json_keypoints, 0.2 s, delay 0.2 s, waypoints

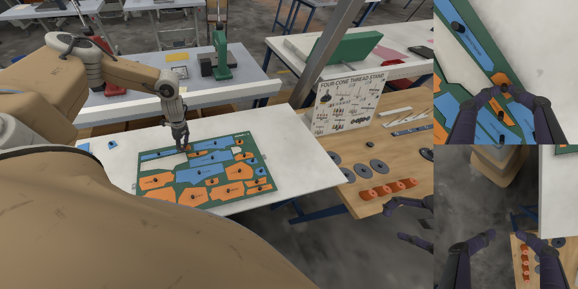R 329 -357 180, 0 0 -100, 84 54 0, 34, tips 0 -26 146, 0 25 146. L 341 343 35, -3 0 -100, 98 19 -3, 8, tips 0 10 146, 0 -15 146. Base. Head 28 56. Camera 81 33 603, 49 26 -83, 47 -88 0
{"right": {"points": [328.8, -357.9, 300.3, 305.8, -371.8, 180.3, 351.3, -342.7, 180.4], "thumb": [0.0, -25.5, 145.5], "index": [0.0, 25.0, 146.2]}, "left": {"points": [344.9, 343.4, 155.0, 354.8, 345.9, 34.7, 327.0, 340.7, 35.6], "thumb": [0.0, 10.1, 146.0], "index": [0.0, -14.8, 146.3]}, "base": [0.0, 0.0, 0.000], "head": [0.488, 0.978]}

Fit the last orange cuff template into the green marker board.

{"right": {"points": [328.7, -357.9, 300.3, 305.4, -372.1, 180.3, 351.6, -342.5, 180.4], "thumb": [0.0, -24.7, 145.5], "index": [0.0, 26.0, 146.0]}, "left": {"points": [344.5, 343.8, 150.7, 350.4, 345.6, 30.5, 330.8, 341.8, 31.1], "thumb": [0.0, 5.0, 143.8], "index": [0.0, -6.8, 143.3]}}
